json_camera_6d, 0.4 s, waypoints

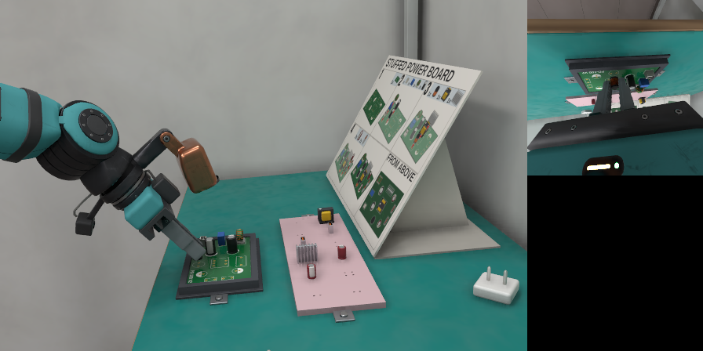R -103 106 709, 63 68 39, -30 -25 92, 14. Camera 344, -8 -95 -29
{"arm": {"position": [-0.103, 0.106, 0.709], "rotation": [-0.721, 0.691, -0.043, -0.299, -0.254, 0.920], "gripper": 0.014}}

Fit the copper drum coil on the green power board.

{"arm": {"position": [-0.103, 0.113, 0.711], "rotation": [-0.721, 0.691, -0.044, -0.299, -0.253, 0.920], "gripper": 0.009}}
